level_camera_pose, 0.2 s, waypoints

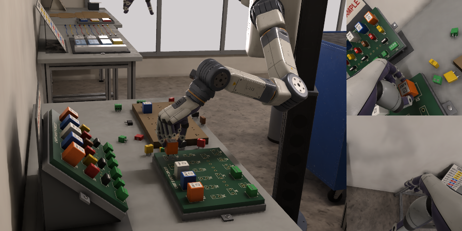R -144 227 1930, 0 100 0, -99 0 17, 96, tips 15 -12 123, 21 106 124, 4 106 125, -13 107 122, -28 104 102. L 12 482 1094, 0 100 1, 96 0 27, 16, tips 15 -25 124, 15 -67 125, 6 -45 63, -10 -42 56, -22 -42 51. Base. Camera 554, 1 35 94, 100 -4 0
R464557733500600500401500517096t500500500i500500500m500500500r500500500l500500500 L503621523500600501596500527016t500500500i500500500m500500500r500500500l500500500 B500500500

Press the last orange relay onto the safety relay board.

L503621524500600500596500527000t501487497i502513497
